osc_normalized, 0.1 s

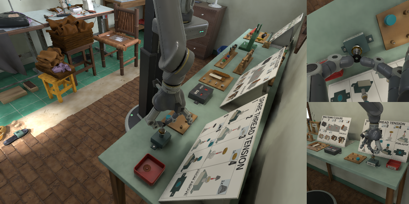R 494 -414 100, -2 0 -100, 15 99 0, 11, tips 0 -20 158, 30 112 168, 0 14 160, -30 105 171. Camera 825 -748 603, -59 48 -65, 58 81 8

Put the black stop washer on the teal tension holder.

[-0.003, -0.004, -0.022, 0.000, 0.000, 0.000, 1.00, 0.000, 0.000, 0.000, 0.000, 0.000, 0.000, 0.000, 0.000, 0.000, 0.000, 0.000, 0.000]
